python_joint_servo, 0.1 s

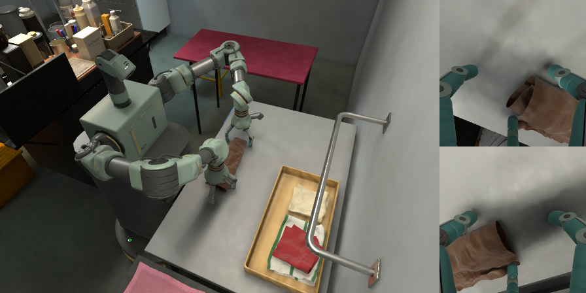R joints 114 13 -119 111 -94 72 33, 418 -26 803, -1 0 -100, -83 -56 1, 111, tips 0 -63 146, 55 32 146, -55 31 147. L joints 109 59 -113 125 -114 95 9, 396 284 803, 0 0 -100, 90 -44 0, 109, tips 0 63 147, 54 -31 147, -54 -31 147. Torso joints 208. Base. Camera 735 -611 1769, -31 61 -73, 91 41 -4
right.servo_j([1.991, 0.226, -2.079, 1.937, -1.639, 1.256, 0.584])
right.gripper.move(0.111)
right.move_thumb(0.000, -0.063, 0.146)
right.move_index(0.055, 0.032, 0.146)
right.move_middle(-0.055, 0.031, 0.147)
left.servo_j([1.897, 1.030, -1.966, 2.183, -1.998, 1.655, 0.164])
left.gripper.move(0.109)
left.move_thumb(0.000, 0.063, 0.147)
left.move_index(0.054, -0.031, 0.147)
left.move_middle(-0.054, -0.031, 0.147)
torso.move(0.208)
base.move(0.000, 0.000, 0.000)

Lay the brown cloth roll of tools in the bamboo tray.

right.servo_j([1.990, 0.224, -2.079, 1.936, -1.639, 1.255, 0.586])
right.gripper.move(0.103)
right.move_thumb(0.000, -0.057, 0.147)
right.move_index(0.048, 0.027, 0.147)
right.move_middle(-0.049, 0.028, 0.147)
left.servo_j([1.895, 1.026, -1.964, 2.184, -1.999, 1.654, 0.169])
left.gripper.move(0.104)
left.move_thumb(0.000, 0.058, 0.147)
left.move_index(0.049, -0.029, 0.147)
left.move_middle(-0.049, -0.029, 0.147)
